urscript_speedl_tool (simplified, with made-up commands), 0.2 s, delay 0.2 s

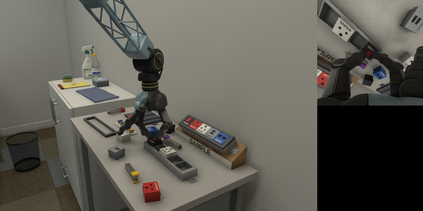R -23 397 847, 5 100 -1, -94 5 33, 13, tips 0 -21 175, 30 124 158, 0 15 176, -30 123 159. Camera 459, 0 32 95, 100 1 0

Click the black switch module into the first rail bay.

speedl(in_tool([0.000, -0.001, 0.014, 0.00, 0.00, 0.00]), a=5)
rq_move(211)
set_thumb([0.000, -0.005, 0.002])
set_index([0.000, 0.000, 0.000])
set_middle([0.000, 0.011, 0.004])
set_ring([0.000, 0.000, 0.000])
